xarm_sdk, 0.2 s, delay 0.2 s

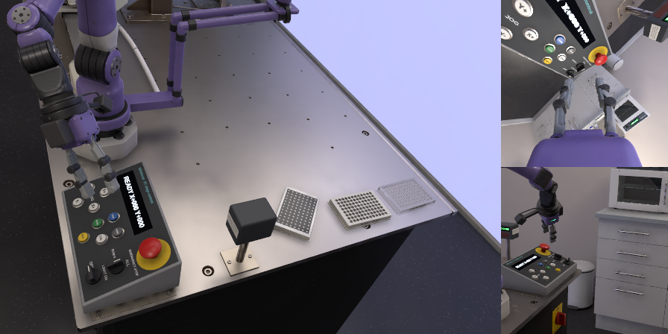R 295 -55 161, 55 24 -80, 43 74 51, 36. Camera 767 -106 662, -61 42 -67, 41 89 18
arm.set_servo_cartesian([294.7, -54.5, 160.7, 147.4, 17.5, 138.8])
arm.set_gripper_position(376)

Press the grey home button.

arm.set_servo_cartesian([285.9, -58.5, 189.7, 147.5, 17.6, 138.9])
arm.set_gripper_position(848)
